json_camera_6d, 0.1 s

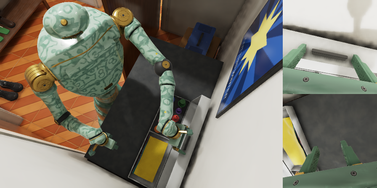R -169 299 1147, 26 45 86, -86 -28 42, 50. L 241 259 1047, 61 52 60, -42 85 -31, 105. Base. Camera 1299, -5 -36 -93
{"right": {"position": [-0.169, 0.299, 1.147], "rotation": [-0.429, 0.849, -0.309, -0.864, -0.285, 0.416], "gripper": 0.050}, "left": {"position": [0.241, 0.259, 1.047], "rotation": [0.672, 0.060, -0.738, -0.421, 0.851, -0.314], "gripper": 0.105}, "base": [0.000, 0.000, 0.000]}

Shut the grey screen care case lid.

{"right": {"position": [-0.169, 0.299, 1.147], "rotation": [-0.429, 0.849, -0.309, -0.864, -0.285, 0.416], "gripper": 0.050}, "left": {"position": [0.241, 0.258, 1.047], "rotation": [0.672, 0.060, -0.738, -0.421, 0.851, -0.314], "gripper": 0.102}, "base": [0.000, 0.000, 0.000]}
